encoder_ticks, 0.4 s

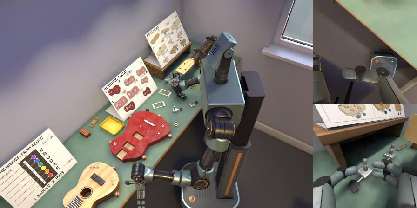R joints -26 36 87 -42 -68 -157, 303 -669 48, 21 -92 -33, -97 -23 0, 28, tips 0 -23 129, 12 22 131, -12 22 131. L joints 10 16 96 16 -105 92, 465 322 62, 0 0 -100, 0 -100 0, 55, tips 0 -28 107, 12 -100 131, -12 -100 131. Torso joints 791. Base. Camera 283 937 1497, 7 -67 -74, -100 -3 -6
1755,2458,3041,1566,1270,263,28,0,-23,129,12,22,131,-12,22,131,2159,2224,3138,2229,849,3090,55,0,-28,107,12,-100,131,-12,-100,131,791,0,0,2048

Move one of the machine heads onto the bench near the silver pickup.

1784,2466,2980,1567,1311,277,28,0,-24,130,12,22,131,-12,22,131,2159,2224,3138,2229,849,3090,55,0,-28,107,12,-100,131,-12,-100,131,791,0,0,2048
